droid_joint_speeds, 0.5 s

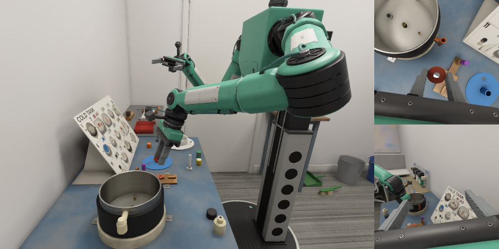R joints 17 15 -10 126 -110 62 -40, 534 -55 432, 44 89 -8, 88 -42 21, 110. L joints 53 63 -81 115 -134 68 83, 523 333 140, 32 6 -94, 38 -92 7, 36. Torso joints 815. Base. Camera 466 941 471, -5 -95 -32, -100 4 4

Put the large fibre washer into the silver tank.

[0.00, 0.00, 0.00, 0.00, 0.00, 0.00, 0.00, 0.00, 0.15, 0.01, 0.14, -0.70, 0.76, 0.09, -0.21, 0.72, -0.001, 0.000, 0.000, 0.000]
